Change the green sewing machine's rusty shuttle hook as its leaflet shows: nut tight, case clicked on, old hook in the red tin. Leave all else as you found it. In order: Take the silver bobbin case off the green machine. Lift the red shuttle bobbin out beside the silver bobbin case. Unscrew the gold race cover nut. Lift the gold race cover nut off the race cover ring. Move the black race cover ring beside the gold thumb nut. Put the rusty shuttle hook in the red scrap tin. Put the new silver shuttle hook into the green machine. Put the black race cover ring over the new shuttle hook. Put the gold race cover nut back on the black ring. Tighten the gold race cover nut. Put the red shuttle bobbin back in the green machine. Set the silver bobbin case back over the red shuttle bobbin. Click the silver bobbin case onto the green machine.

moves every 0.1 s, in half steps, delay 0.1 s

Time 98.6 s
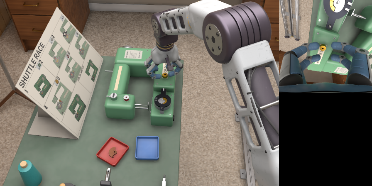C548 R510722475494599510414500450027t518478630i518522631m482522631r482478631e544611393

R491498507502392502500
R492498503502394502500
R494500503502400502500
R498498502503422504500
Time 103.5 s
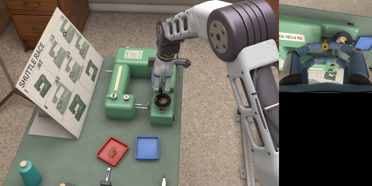C548 R507725460485599500502500400013t518485630i518514630m482506626r482493626e545606390

R500510500
hold
R500502500
hold
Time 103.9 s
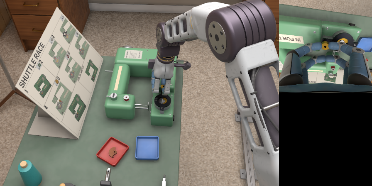C548 R507727460485599500502500400013t518485630i518514630m482506626r482493626e545607390

hold
R500506500
R500510500
R500510500
hold
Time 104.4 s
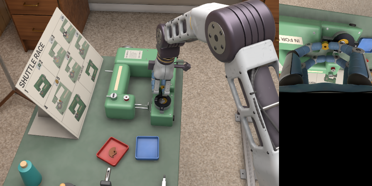C548 R507728460485599500502500400013t518485630i518515630m482506626r482493626e545608391

hold
R499502504500528500500
R499502508500558500500
R502500512500582502500
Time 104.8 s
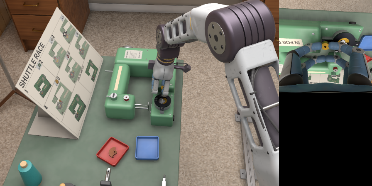C548 R507728461486599502483500402013t518485630i518514630m482506626r482493626e545607390

R506500513500598502500
R508500515500604502500
R510502513500604500500i500486492
R512502510500602500500
